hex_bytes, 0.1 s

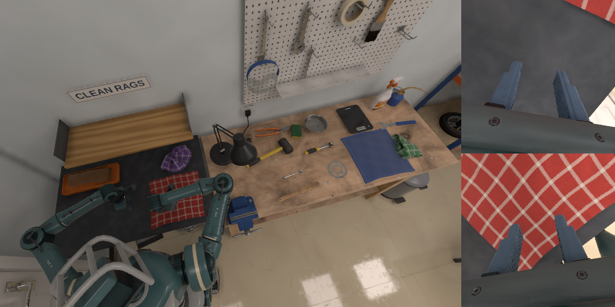R -359 1087 300, 0 97 26, 95 8 -31, 40. L -596 1129 306, 0 100 -1, 37 -1 -93, 40. Base. Camera 1218, -4 88 47, 100 4 0

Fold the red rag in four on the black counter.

800800800800800800A2D800800800800800800A487B7838785
